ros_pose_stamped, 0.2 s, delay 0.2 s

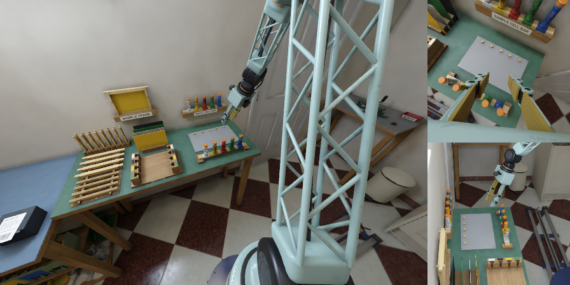R 785 -212 207, 38 14 -91, 34 -94 0, 60. Camera 58 179 710, 70 -28 -66, -37 -93 0
pose: {position: {x: 0.7847, y: -0.2119, z: 0.2068}, orientation: {x: -0.963, y: -0.171, z: -0.206, w: 0.038}}
gripper: {position: 0.0602}

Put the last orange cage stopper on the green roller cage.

finished: true
